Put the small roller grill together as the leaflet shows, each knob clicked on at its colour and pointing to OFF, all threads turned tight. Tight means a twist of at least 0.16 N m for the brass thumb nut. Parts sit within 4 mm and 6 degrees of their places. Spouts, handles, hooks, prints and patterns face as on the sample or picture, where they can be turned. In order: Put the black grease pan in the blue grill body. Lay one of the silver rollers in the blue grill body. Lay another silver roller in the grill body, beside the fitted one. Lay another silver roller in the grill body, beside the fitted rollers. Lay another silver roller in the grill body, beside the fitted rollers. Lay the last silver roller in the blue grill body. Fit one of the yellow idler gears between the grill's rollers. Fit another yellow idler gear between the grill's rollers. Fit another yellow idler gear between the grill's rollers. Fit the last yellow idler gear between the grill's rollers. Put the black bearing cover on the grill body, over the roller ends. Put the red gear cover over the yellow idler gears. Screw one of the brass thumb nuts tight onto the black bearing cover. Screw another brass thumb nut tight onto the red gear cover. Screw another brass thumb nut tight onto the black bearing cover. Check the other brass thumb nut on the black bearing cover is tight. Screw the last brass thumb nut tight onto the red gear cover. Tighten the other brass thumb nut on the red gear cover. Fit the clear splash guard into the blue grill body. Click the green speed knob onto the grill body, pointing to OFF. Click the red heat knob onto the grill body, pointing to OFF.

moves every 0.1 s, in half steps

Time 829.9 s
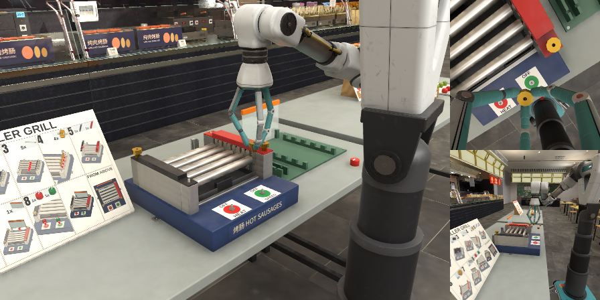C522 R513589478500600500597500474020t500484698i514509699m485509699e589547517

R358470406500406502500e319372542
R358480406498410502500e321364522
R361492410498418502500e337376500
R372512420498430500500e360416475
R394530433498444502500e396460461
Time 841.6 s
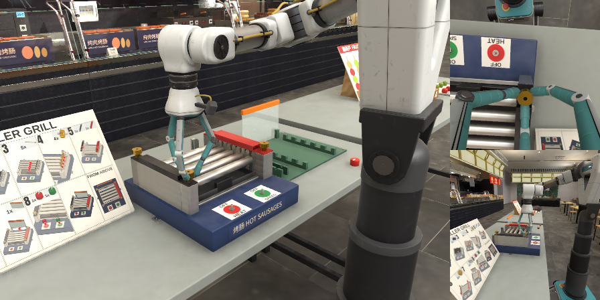C522 R477598455500600500402500478019t500484698i514508699m486508699e545521516

R499496496500668500500
R499496496500668500500e514546486
R498498498500668500500
R498498498500668500500
R500498498500668500500m522490492e515548480
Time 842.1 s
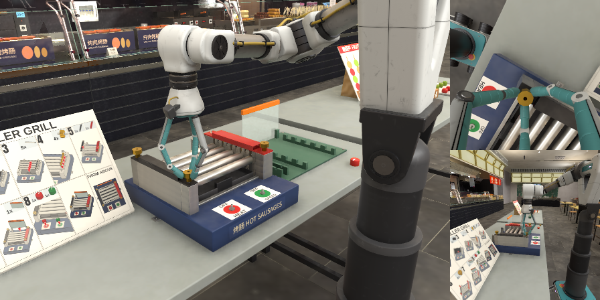C522 R477598455500600499438500578019t500484698i514508699m486508699e547530513

R498498498500668500500
R500498498500668498500
R500498498500660498500
R500498498500618500500
R500498498502570500500
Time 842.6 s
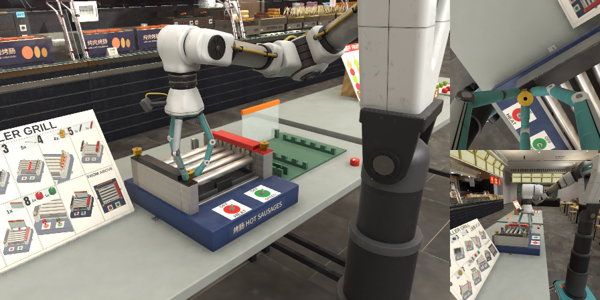C522 R477598455500600499532501595019t500484698i514508699m486509699e550541507

hold
Rt500513496i481490492m518491493
Rt500510498i484492494m515493495
Rt500510497
Rt500508498i488494496m512495496
R500498498500496500500t500503499i496498499m504498499
R500498498500492500500t500500499i501500500m499500500
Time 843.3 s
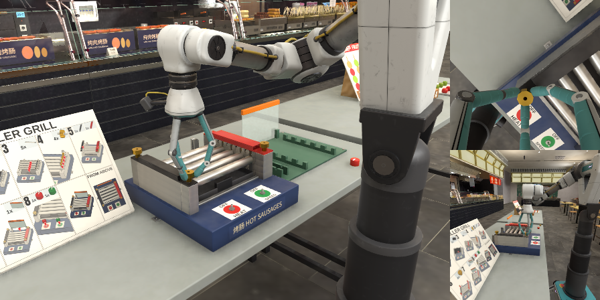C522 R477598455500600500540500592021t500484699i515508699m485509699e550542506

R500498498500484500500t500499500i501501500m499501500e499488510
R500498498500472500500t500499500i501501500m499501500
R500498498500432500500t500498500i502501500m499501500
R500498498500390500500t500498500m498502500
R501498496500358500500e490448529
